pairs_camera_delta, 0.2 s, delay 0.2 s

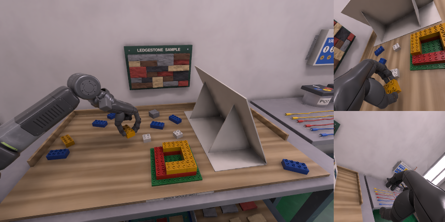R 384 -66 257, 20 52 83, 33 -84 44, 50, tips 15 14 124, 24 79 125, 7 79 125, -10 40 66, -22 39 59. L -140 73 550, 1 87 49, -77 31 -55, 27, tips 15 -24 124, 24 -66 125, 6 -65 126, -10 -41 58, -21 -41 52. Base. Camera 427, -1 -88 -48

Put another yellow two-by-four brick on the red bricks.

R: position x=+0 y=+0 z=+0 rotation rx=+0.0 ry=+0.0 rz=+0.1 grip=-1 thumb thumb_x=+0 thumb_y=+0 thumb_z=+0 index index_x=+0 index_y=+0 index_z=+0 middle middle_x=+0 middle_y=+1 middle_z=+0 ring ring_x=+0 ring_y=+0 ring_z=+0 little little_x=+0 little_y=-1 little_z=+0 | L: position x=+76 y=+22 z=-45 rotation rx=+0.1 ry=+20.4 rz=+11.2 grip=-15 thumb thumb_x=+2 thumb_y=-17 thumb_z=-4 index index_x=-1 index_y=+8 index_z=-2 middle middle_x=+0 middle_y=+9 middle_z=-3 ring ring_x=-1 ring_y=-1 ring_z=-1 little little_x=+0 little_y=-1 little_z=-1 | base forward=+0 left=+0 turn_left=+0.0
